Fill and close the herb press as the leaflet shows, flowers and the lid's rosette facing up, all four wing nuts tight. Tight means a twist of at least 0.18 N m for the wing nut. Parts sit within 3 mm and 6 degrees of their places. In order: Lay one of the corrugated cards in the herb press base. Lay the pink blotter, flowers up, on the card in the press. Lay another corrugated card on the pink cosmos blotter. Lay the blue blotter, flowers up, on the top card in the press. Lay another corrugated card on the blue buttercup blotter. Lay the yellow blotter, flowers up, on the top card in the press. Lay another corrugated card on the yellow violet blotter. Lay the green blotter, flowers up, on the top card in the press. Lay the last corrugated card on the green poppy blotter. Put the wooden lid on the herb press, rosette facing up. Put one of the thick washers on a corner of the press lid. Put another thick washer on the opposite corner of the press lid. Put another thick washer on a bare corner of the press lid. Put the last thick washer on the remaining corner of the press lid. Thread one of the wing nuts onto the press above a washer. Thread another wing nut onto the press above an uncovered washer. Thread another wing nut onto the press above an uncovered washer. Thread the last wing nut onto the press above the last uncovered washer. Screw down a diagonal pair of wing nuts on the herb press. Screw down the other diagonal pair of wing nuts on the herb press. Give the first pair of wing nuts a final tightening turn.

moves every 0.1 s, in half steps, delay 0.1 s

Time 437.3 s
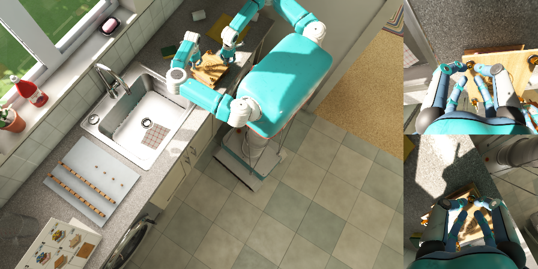C569 R526831493500600500471500404022t500482623i517500623m500518623r482500623e576756542 L478831487500600500487500599022t500518623i518500623m500482623r483500623e464763417

R502496499502386499500e497496497 L501498498500388500500
R502496499502386499500e497494497 L502498499499388498500e501494502
R501496498500388500500 L502496499500386500500
R502498499500388500500 L502494499500386500500
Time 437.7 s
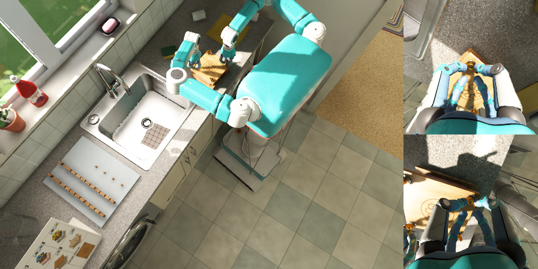C569 R526831493500600500552500415022t500482623i517500623m500518623r482500623e575756541 L478831487500600500418500557022t500518623i518500623m500482623r483500623e464762417

R502498499502388499500 L502498499502388499500
R501498498502386499500e498500499 L501498498502386499500
R501500498500410500500 L501502498499410498500
R502508499500456500500 L501508498500456500500
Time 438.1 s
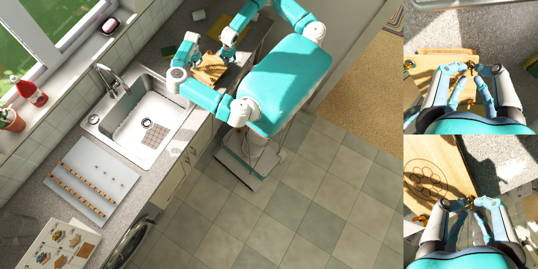C569 R526831493500600500598500480022t500482623i517500623m500518623r482500623e575756542 L478831487500600500402500478022t500518623i518500623m500482623r483500623e464761417

R502518499 L502516499
R501520498 L500520500500500500500
R501516498500526500500 L502516499500526500500
R502506499500570500500e500502500 L504506499500570500500
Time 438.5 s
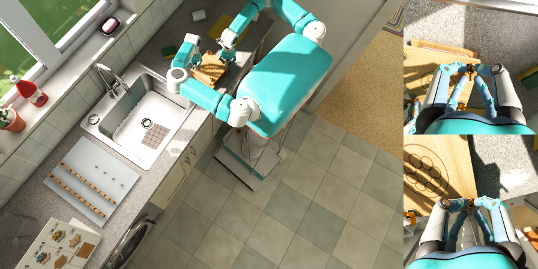C569 R526835493501600500599500488022t500482623i517500623m500518623r482500623e575759541 L478835487500600500405500470022t500518623i518500623m500482623r483500623e464763418

R502500499500602500500 L501500498500602500500
R502496499500612500500 L501496498500612500500
R502496499500614500500 L502496499501614502500
R502498499501614502500 L502496499501614502500
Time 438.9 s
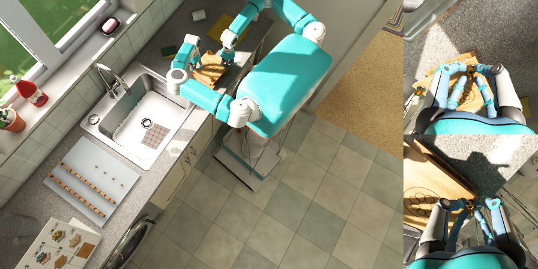C569 R526835493501600500566499424022t500482623i517500623m500518623r482500623e575760541 L478836487500600500409500542022t500518623i518500623m500482623r482500623e464764418

R502498499501612502500e500500500 L502496499501614502500i499500501
R502496499500612500500 L501496498498614501500
R502496499500612500500 L502498499498612501500
R501498498501614502500 L502498499501612502500
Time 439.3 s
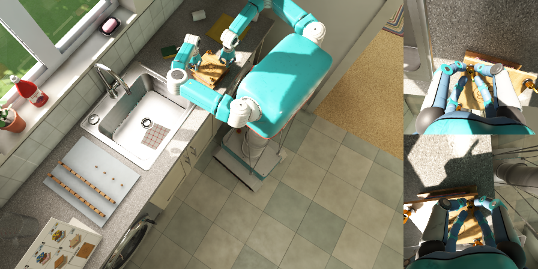C569 R526835493501600500488500401023t500482623i517500623m500518623r482500623e575760542 L478836487500600500471500596022t500518623i518500624m500482623r482500623e464765418

R501498498501614502500m500499500e498500501 L501496498501614502500i499500499
R501498498498614501500 L501496498500614500500
R502496499498614501500 L502498499500612500500i498500499
R502498499500612500500 L502498499500612500500
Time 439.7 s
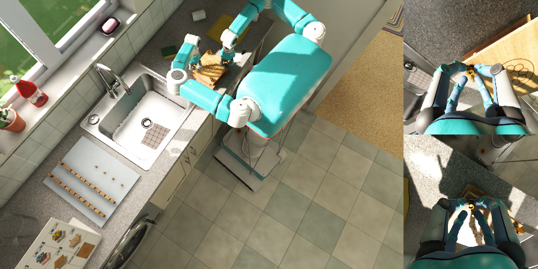C569 R526835493501600500417500444022t500482623i517500623m500518623r482500623e575761542 L478836487500600500553500585022t500518623i518500623m500482623r482500623e464765418

R501498498500612500500e500502500 L502496499501612502500
R501496498501614502500 L502496499501614502500
R502496499501612502500 L502496499498614501500
R502498499500612500500 L502498499498612501500i499500499
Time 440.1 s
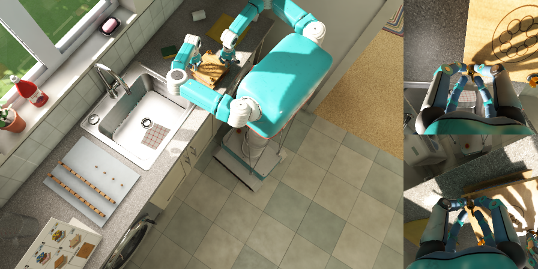C569 R526835493500600500403500525023t500482623i517500623m500518623r482500623e576762542 L478836487500600500599500516022t500518623i518500623m500482623r482500623e464765418

R502498499498614501500e500502500 L501496498500612500500
R501498498499612502500 L501496498502612499500
R501496498499612504500m500498500 L501496498501614498500
R502496499497614505500 L502496499501614498500
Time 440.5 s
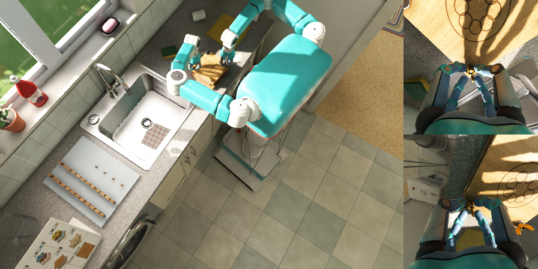C569 R526835493500600500454500589022t500482623i517500623m500518623r482500623e576763542 L478836487501600500578499438022t500518623i518500623m500482623r482500623e464766417

R502498499497614503500m500498499 L502498499502614499500
R501496498498614501500e500506500 L502498499502614501500r502500499
R501498498499588498500 L501496498501588504500i499500500
R502498499499544498500 L501496498501544502500
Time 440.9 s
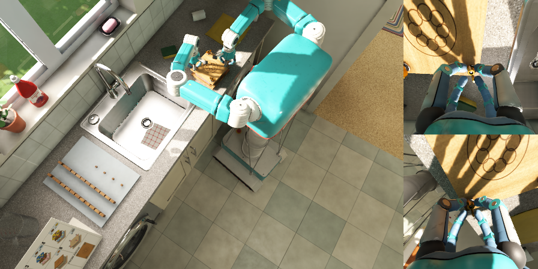C569 R526835493499600500534501594022t500482623i517500623m500518623r482500623e577765543 L478836487502600500507500400022t500518623i517500623m500482623r482500623e464766417

hold
hold
hold
R501480498t500501499 L502480499
